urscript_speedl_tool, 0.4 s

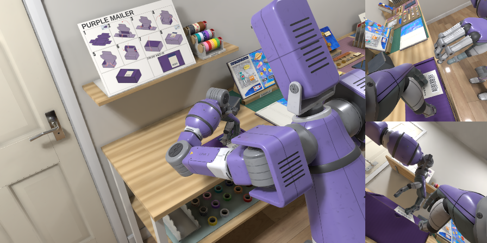R 196 824 1016, -49 54 68, -32 -84 44, 32, tips 15 23 124, 21 70 125, 4 70 125, -12 71 121. L 95 835 1044, -19 93 -32, -61 -36 -71, 59, tips 15 -9 125, 21 -83 125, 4 -82 125, -13 -84 122. Base. Camera 1736, -7 56 82, 99 12 0

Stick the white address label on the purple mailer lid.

speedl(in_tool([0.000, 0.000, 0.000, 0.00, 0.00, 0.00]), a=5) # right
rq_move(170) # right
set_thumb([0.000, 0.000, 0.000]) # right
set_index([0.000, 0.000, 0.000]) # right
set_middle([0.000, 0.000, 0.000]) # right
set_ring([0.000, 0.000, 0.000]) # right
speedl(in_tool([0.079, 0.024, 0.003, 0.00, 0.00, 0.00]), a=5) # left
rq_move(95) # left
set_thumb([0.000, 0.000, 0.000]) # left
set_index([0.000, 0.000, 0.000]) # left
set_middle([0.000, -0.005, 0.002]) # left
set_ring([0.000, 0.000, 0.000]) # left
set_base([0.000, 0.000, 0.000])
